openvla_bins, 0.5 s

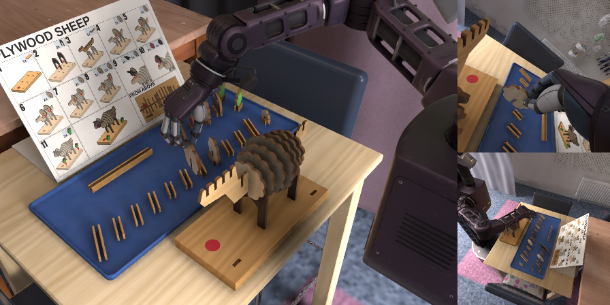R -76 -23 860, -1 76 65, -85 34 -41, 6, tips 19 34 104, 18 49 104, 4 57 105, -8 34 55, -18 33 50. Base. Camera 712, 0 -76 -65

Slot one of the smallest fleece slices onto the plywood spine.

180 115 57 128 92 97 0 128 128 128 128 128 128 128 128 128 128 128 128 128 128 128 128 128 128
